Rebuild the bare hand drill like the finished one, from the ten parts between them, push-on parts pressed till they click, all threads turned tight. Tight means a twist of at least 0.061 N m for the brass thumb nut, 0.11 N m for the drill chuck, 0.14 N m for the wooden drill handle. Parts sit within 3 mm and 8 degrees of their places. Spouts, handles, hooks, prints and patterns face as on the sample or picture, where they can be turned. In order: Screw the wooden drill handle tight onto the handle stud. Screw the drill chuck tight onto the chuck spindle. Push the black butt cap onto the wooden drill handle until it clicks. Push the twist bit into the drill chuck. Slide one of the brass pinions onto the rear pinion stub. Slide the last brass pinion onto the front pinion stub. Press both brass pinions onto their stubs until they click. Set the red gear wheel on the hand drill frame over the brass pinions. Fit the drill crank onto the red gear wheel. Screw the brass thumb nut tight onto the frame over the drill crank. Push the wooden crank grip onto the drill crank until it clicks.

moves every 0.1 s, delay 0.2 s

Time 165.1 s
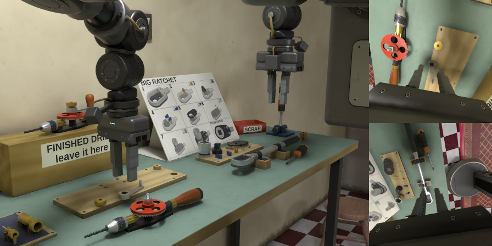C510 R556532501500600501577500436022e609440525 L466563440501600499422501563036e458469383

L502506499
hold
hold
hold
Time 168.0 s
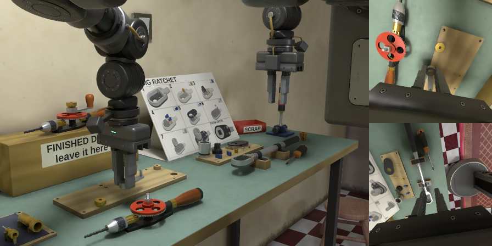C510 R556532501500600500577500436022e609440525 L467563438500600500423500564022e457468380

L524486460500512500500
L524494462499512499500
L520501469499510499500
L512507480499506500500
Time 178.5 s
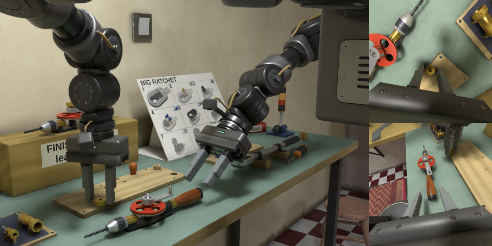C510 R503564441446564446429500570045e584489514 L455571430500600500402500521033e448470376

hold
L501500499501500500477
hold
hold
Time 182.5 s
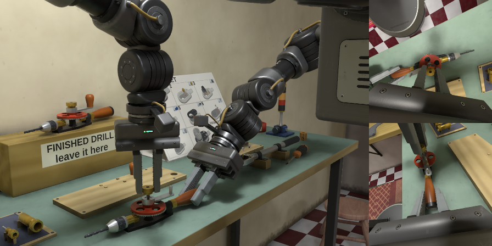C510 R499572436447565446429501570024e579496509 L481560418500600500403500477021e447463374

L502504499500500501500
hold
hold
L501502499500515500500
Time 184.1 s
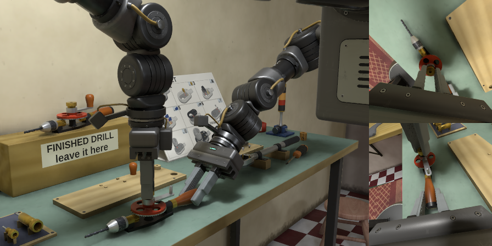C510 R499572436447565446429501570024e579496509 L481562418500600500519500598021e449460377

L501502499499562500500
L502502499499562500500
L502502499499562500500
L502502499500562500500e503497506
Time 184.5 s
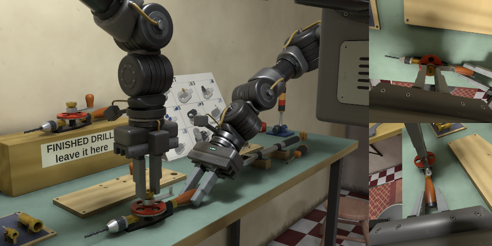C510 R499572436447565446429501570024e579496509 L481562418500600499586500551021e450457378

L502502499500561499500e500505502
L502502499499561500500
L501502498499562500500
L501502498500562499500
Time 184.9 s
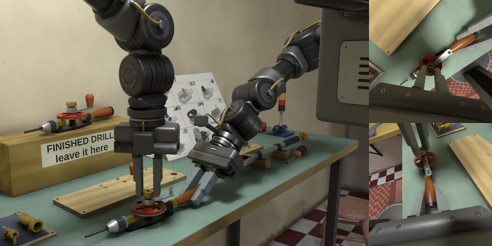C510 R499572436447565446429501570024e579496509 L481562418500600499596500472021e450457379

L501502498500562499500
L501502498499562500500
L501502498499561500500e499508501
L501502499499561500500
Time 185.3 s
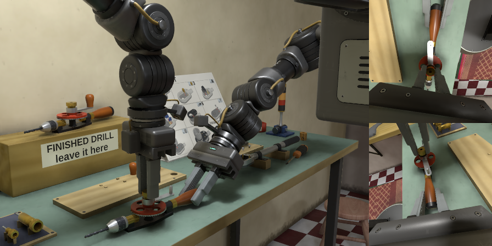C510 R499572436447565446429501570024e579496509 L481562418499600500543500410021e450456379

L501502498499560499500
L501502498499554500500
L501502498499544500510
L501502499499526500509
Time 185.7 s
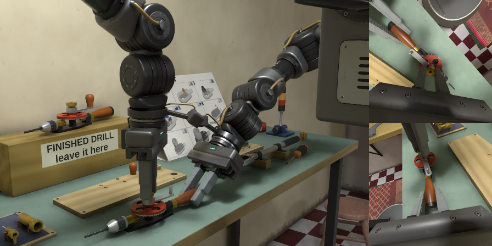C510 R499572436447565446429501570024e579496509 L481562418499600500466500406021e450457378

L501502499499511500500
hold
L501500499500498500500
L501500499500484500500
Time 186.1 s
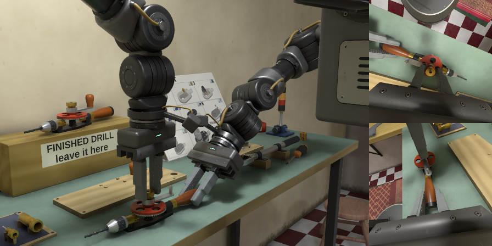C510 R499572436447565446429501570024e579496509 L481562418499600499445499417030e450457379

L501500499500468500500e499503500
L501500499500451500500
L501500499501441501500
L502500499501436501500e498508499
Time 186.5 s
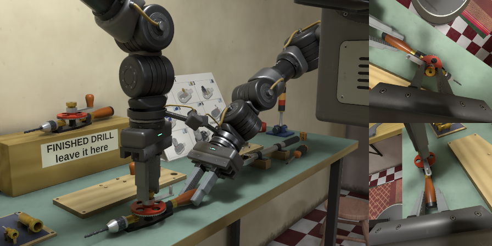C510 R499572436447565446429501570024e579496509 L481562418500600499480499402030e450457378

L502501499501435500500
L501501499500434500500
L501501499500434500500e500507502
L501500499500436501500
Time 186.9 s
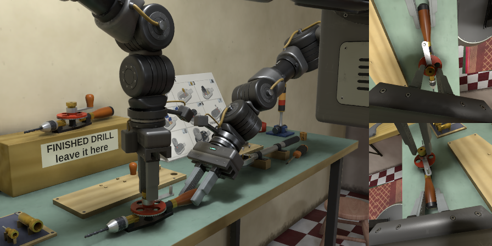C510 R499572436447565446429501570024e579496509 L481562418500600500562500422030e449460377

L501500499501435501500
L501500499501435500500
L501500499501434500500e500508500
L501500499500434500500
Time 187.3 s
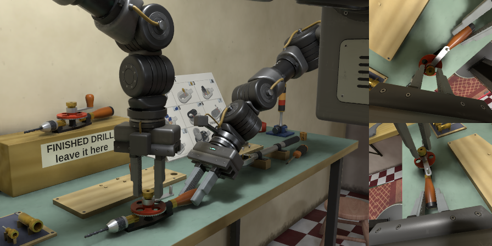C510 R499572436447565446429501570024e579496509 L481562418500600500600500498030e448462376

L502500500500435500500
L502500499500435500500e500507501
L501501498500436501500
L501501499500435501500
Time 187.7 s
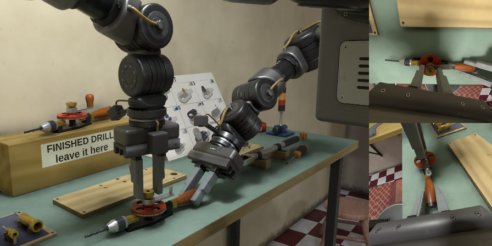C510 R499572436447565446429501570024e579496509 L481562418500600500565500576030e448464375

L501501500500434500500
L501500499500434500500e500506500
L502500499500434500500
L502500499500435501500
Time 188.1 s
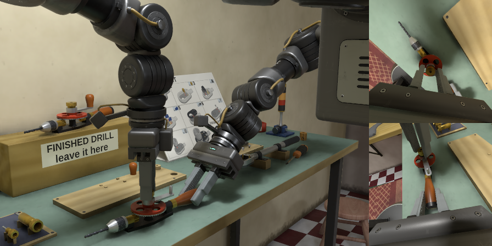C510 R499572436447565446429501570024e579496509 L481562418500600500482500598030e447466374

L501500499500435501500
L501501499500436500500e501499503
L501500499500434500500e503493506
L501499500500434501500
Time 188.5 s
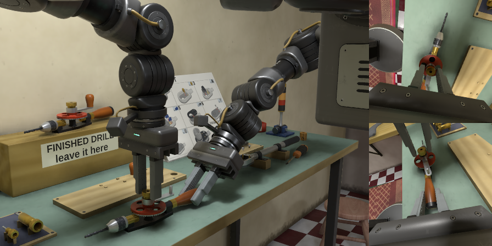C510 R499572436447565446429501570024e579496509 L481562418500600499413500549030e447468374

L502501499500436501500
L501501499500444500500e500507500
L501500499500455500483
L501500499500472500500
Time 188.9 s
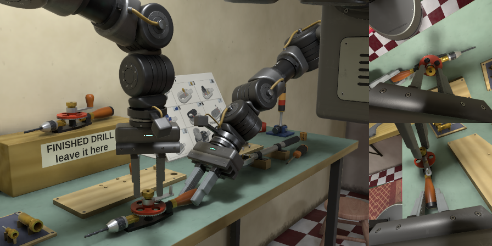C510 R499572436447565446429501570024e579496509 L481562418500600499406500467030e447467375

hold
hold
hold
hold
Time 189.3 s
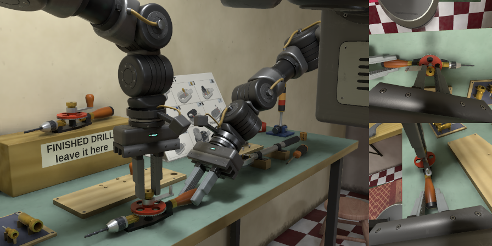C510 R499572436447565446429501570024e579496509 L481562418500600499417500445021e447467374

L501500499500516500500
L501500499500533500500
L501500499500550500500e502495505
L502500499500559500500
L502500499500563500500
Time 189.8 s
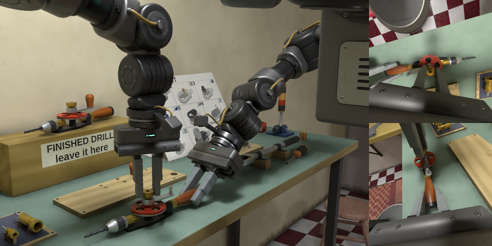C510 R499572436447565446429501571024e579496509 L481562418500600499402500480021e447466375

L502500499500564499500
L501500499500565499500e502497503
L501500499500565499500
L501500499500565500500
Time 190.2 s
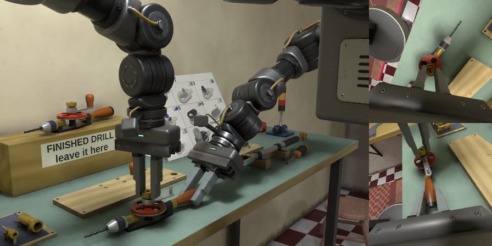C510 R499572436447565446429501571024e579496509 L481562418500600500421500562021e448465375

L501500499500566500500e502497504
L501500499500565500500
L501500499499565500500e502494505
L501500499499565500500
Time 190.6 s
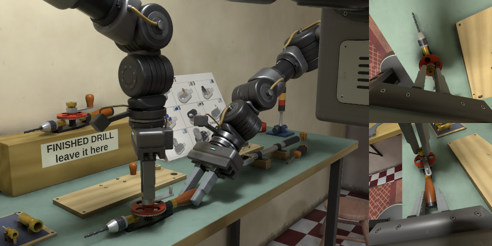C510 R499572436447565446429501571024e579496509 L481562418500600500498500600021e448462376

L501500499499565500500
L501500499500565500500e502496504
L501500499500566500500
L501500499500565500500
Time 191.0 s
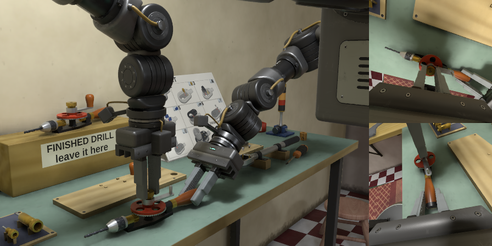C510 R499572436447565446429501571024e579496509 L481562418500600500576500565021e449460377

L502500499500566500500e504496507
L502500499500566500500
L502500499499565500500
L501500499499565500500
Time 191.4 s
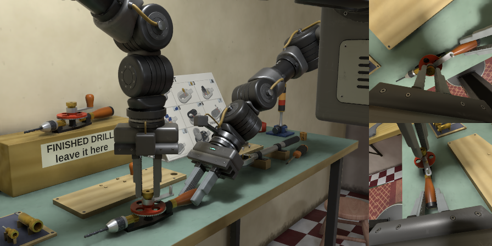C510 R499572436447565446429501570024e579496509 L481562418500600500598500482021e450457378

L501500499500565500500
L501500499500565499500e499505499
L501500499500564499500
L501500499499564500500
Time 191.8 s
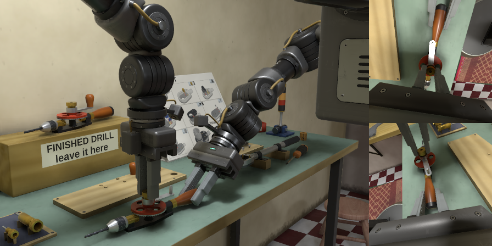C510 R499572436447565446429501570024e579496509 L481562418500600500549500413021e450457378

L501500499500564500500
L501500499500556500500
L501500499499546500510
L501500499499528500509
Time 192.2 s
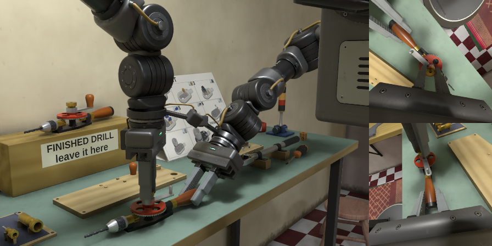C510 R499572436447565446429501571024e579496509 L481562418500600500468500405021e450457378

hold
L502500499500502500500
L502501499500497500500
L502501499500484500500e501502503
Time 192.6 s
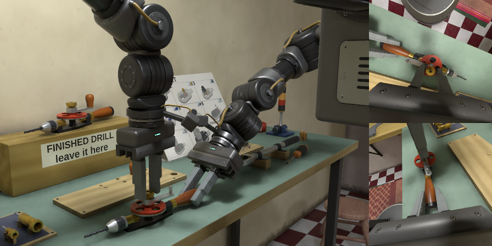C510 R499572436447565446429501571024e579496509 L481562418500600499446499416030e450456379

L501501499500468500500
L501500499500451501500
L501500499500441501500
L501500499500436501500e499507501
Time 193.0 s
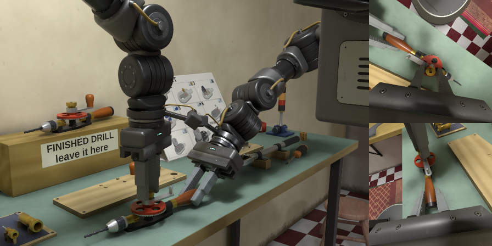C510 R499572436447565446429501571024e579496509 L481562418500600499480499402030e450457378

L501500499500435500500
L501500499501434500500
L502501498501434501500e499509500
L501501498500436501500
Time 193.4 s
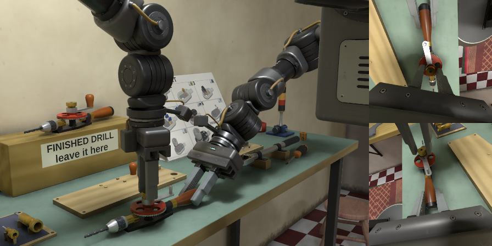C510 R499572436447565446429501571024e579496509 L481562418500600499563499422030e449459377

L501500500500435500500
L501500500500435500500
L502501499500435501500e499507501
L501501498500435501500
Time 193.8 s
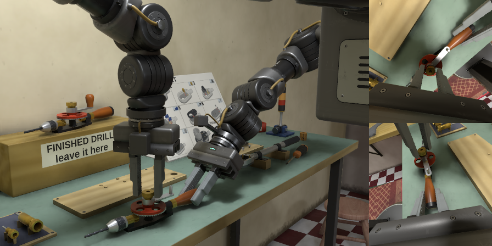C510 R499572436447565446429501570024e579496509 L481562418500600500600500499030e448462376

L501500499500434501500
L501500499500434500500e499507499
L501501499500435500500
L501501499500435501500
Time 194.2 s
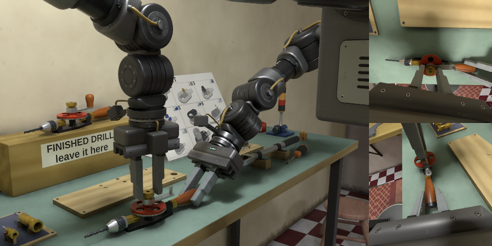C510 R499572436447565446429501570024e579496509 L481562418500600499564500577030e448464375

L502500499500435501500e500506502
L502500499500435501500
L501500500500435500500
L501501499500435500500
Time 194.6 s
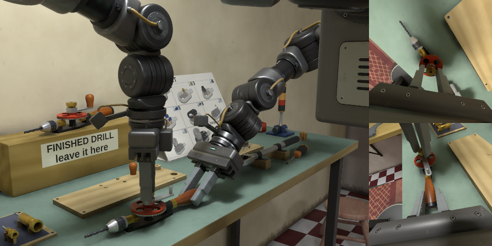C510 R499572436447565446429501570024e579496509 L481562418500600500481500598030e447465375

L501501499500435500500e500505501
L502500499500434501500
L502500499500434501500e502496505
L502501498500436500500e502496504
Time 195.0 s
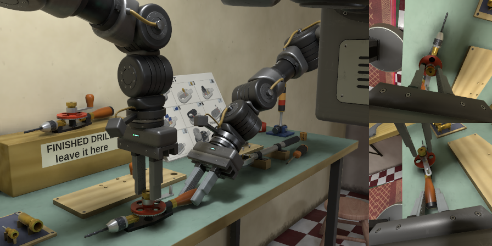C510 R499572436447565446429501570024e579496509 L481562418500600500412500547030e447467374

L501500499500437500500
L501500499500444500500
L501501499500454500483
L501500499500472501500
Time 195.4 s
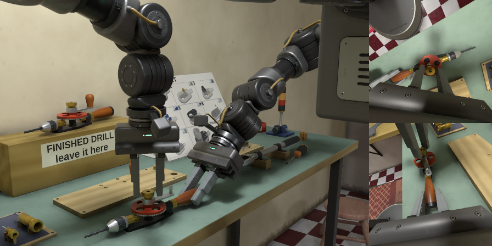C510 R499572436447565446429501570024e579496509 L481562418500600499406500466030e447466374

hold
L502501499
hold
hold
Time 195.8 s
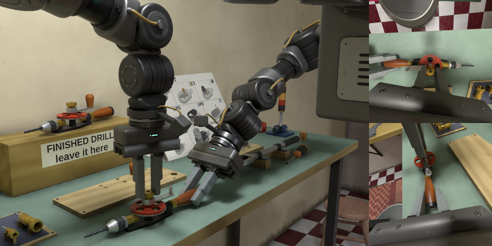C510 R499572436447565446429501570024e579496509 L481562418500600499417499444021e447467374

L501501499500516500500
L501501499500533500490e501496503
L501501499500550500500
L501501499500559500500
L501501499500564500500
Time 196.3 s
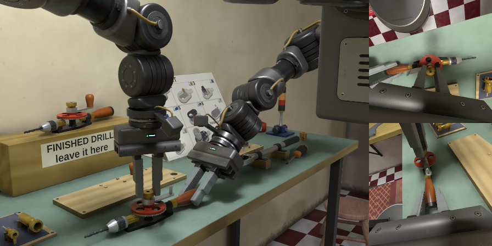C510 R499572436447565446429501571024e579496509 L481562418500600500402500479021e447466375

L501501499500565500500e502496504
L501501499500566500500
L501501499499565500500
L501501499499565500500e501497504
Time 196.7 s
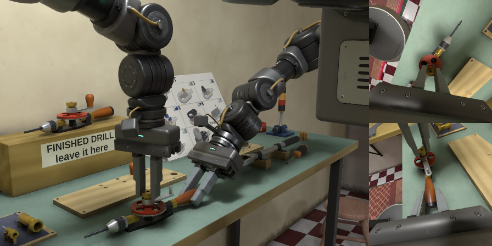C510 R499572436447565446429501571024e579496509 L481562418500600500421500561020e448464375

L501501499500565500500
L501501499500565500500e503496506
L501501499500565500500
L501501499499566500500
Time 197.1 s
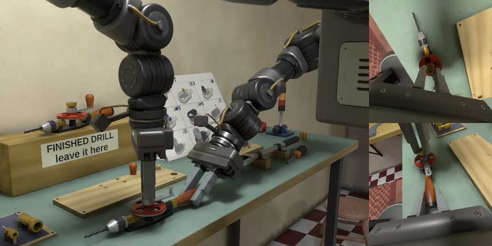C510 R499572436447565446429501570024e579496509 L481562418500600500497500600020e448462376

L501501499499566500500e502497505
L501501499500565500500
L501501499500565500500
L501501499500565500500e503497505
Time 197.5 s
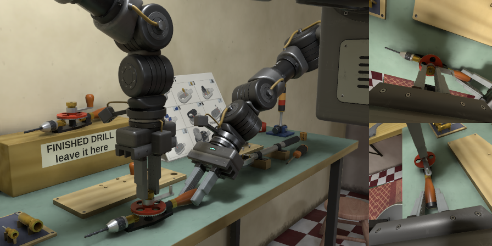C510 R499572436447565446429501570024e579496509 L481562418500600500568500574020e449460377

L501501499500565500500
L501501499500565500500e503495505
L501501499499565500500
L501501499499565500500
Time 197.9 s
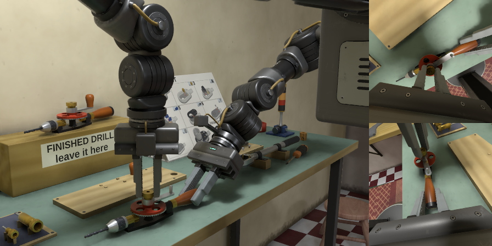C510 R499572436447565446429501570024e579496509 L481562418500600500599500483020e450457378

L501501499500565499500e499507500
L501501499500565499500
L501501499500565499500
L501501499500565500500
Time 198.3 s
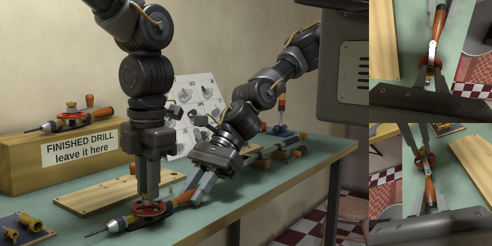C510 R499572436447565446429501570024e579496509 L481562418500600500550500413020e450457378

L502501499500564500500
L502501499500557500500
L501501499499546500510
L501501499499528500500
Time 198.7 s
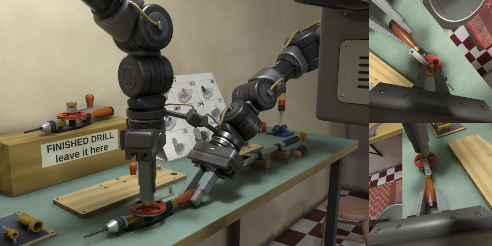C510 R499572436447565446429501570024e579496509 L481562418500600500468500405020e450456378

L501501499500512500500
hold
L501500499500497500500
L502500499500484500500e502501504
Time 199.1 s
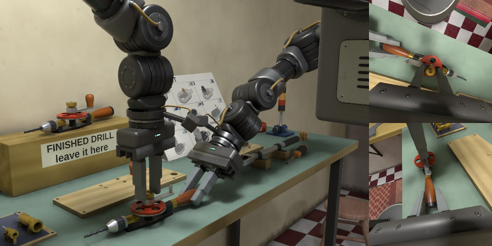C510 R499572436447565446429501571024e579496509 L481562418500600500445500416030e450456379

L502500499500468501500
L501501499500451501500
L501501499500441500500
L501501499500436500500
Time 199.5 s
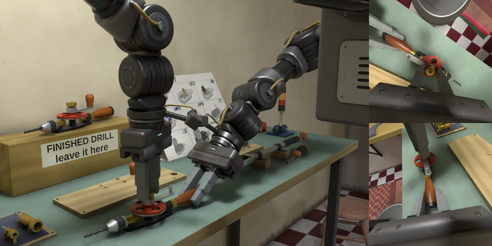C510 R499572436447565446429501571024e579496509 L481562418500600499480499402030e450456379

L501500499500435501500e499507501
L501500499500434501500
L501500499500434501500
L501501499500434500500e498508498
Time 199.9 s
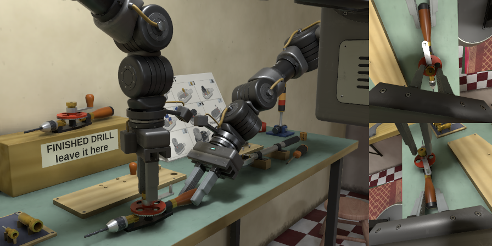C510 R499572436447565446429501571024e579496509 L481562418500600499562499422030e449458378

L501501499501435501500
L502500499500434501500
L502500499500435501500
L501500499500435500500e500507501
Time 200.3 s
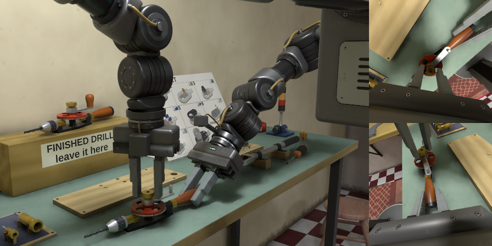C510 R499572436447565446429501571024e579496509 L481562418500600499600500499030e449461377

L501501499500435501500
L501500499500435501500
L502501499500435501500e498508499
L501501499501434500500
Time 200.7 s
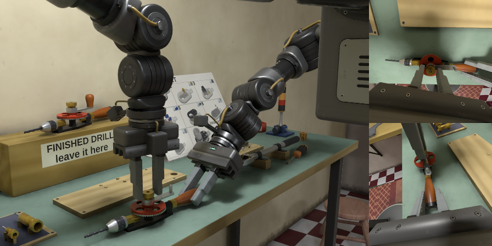C510 R499572436447565446429501570024e579496509 L481562418500600499565501576030e448463376

L501501499500435501500
L501500499500435501500e500505502
L502500499500435500500
L502500500500435500500
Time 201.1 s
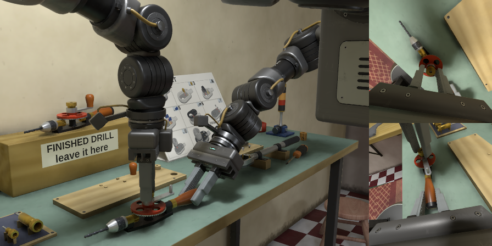C510 R499572436447565446429501570024e579496509 L481562418500600499481501598030e448465375

L501501499500434500500
Re498501499 L501501499500434501500e500506502
L501500499500435501500
L502500499500436500500e502496504
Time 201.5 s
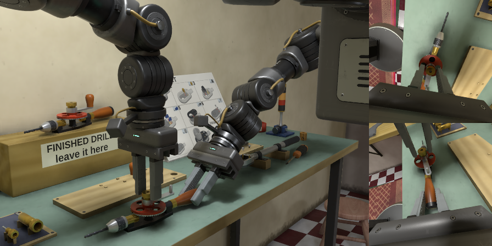C510 R499572436447565446429501570024e579496509 L481562418500600500412500547030e447468374

L502500499500436500500e502496504
L501500499500443500500
L501500499500454500482
L501501499500472500500
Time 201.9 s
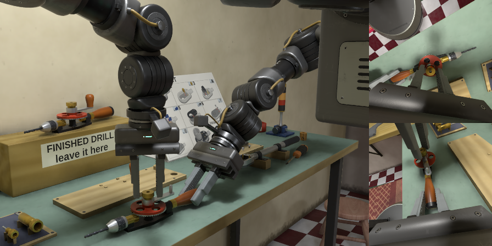C510 R499572436447565446429501571024e579496509 L481562418500600499406500466030e447466375

hold
L501500499500498501500
L501500499
hold
